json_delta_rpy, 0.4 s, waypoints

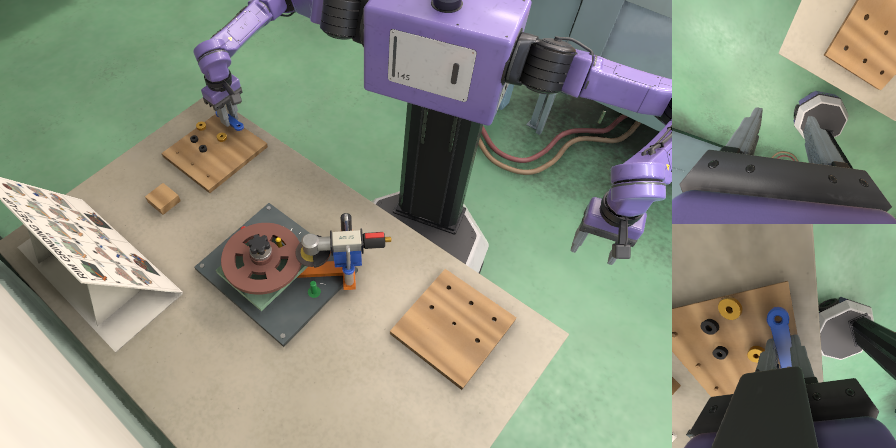R 257 -518 872, 0 0 -100, -95 31 0, 21. L 400 450 1022, 0 0 -100, 1 -100 0, 59. Base. Camera 1121 276 1965, -50 -28 -82, -43 90 -4

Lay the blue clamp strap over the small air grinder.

{"right": {"position": {"x": 68.8, "y": 124.5, "z": 57.1}, "rotation": {"roll": 0.1, "pitch": 0.3, "yaw": -11.2}, "grip": 0.00}, "left": {"position": {"x": 0.3, "y": 0.4, "z": -0.4}}, "base": {"forward": 0.0, "left": 0.1, "turn_left": 0.0}}
